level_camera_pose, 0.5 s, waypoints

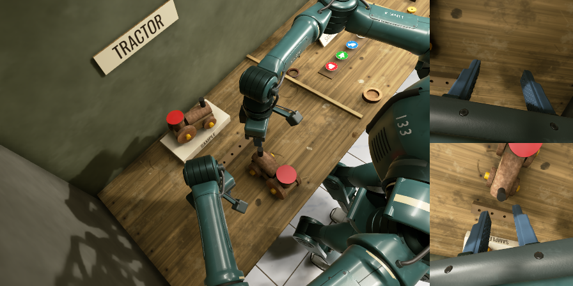R 22 631 366, 0 100 0, -26 0 -97, 32. L -103 689 207, -1 100 0, -76 0 -66, 58. Base. Camera 827, -14 86 49, 99 16 0
R506658342500600500474500403032 L474672302499600500424500434058 B500500500

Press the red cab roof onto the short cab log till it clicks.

done
